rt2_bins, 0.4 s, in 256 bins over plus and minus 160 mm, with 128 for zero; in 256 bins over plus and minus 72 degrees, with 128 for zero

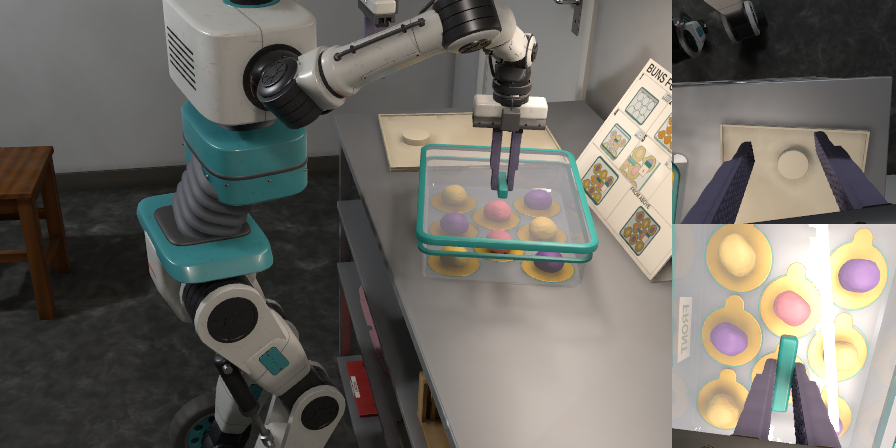R 461 -259 115, -1 -1 -100, 86 -50 0, 17. L 419 200 198, 0 0 -100, 17 98 0, 66. Base. Camera -455 -1537 901, 36 79 -49, 91 -41 0

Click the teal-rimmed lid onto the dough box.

0 131 135 127 128 128 128 255 128 128 128 128 128 128 124 128 128 128
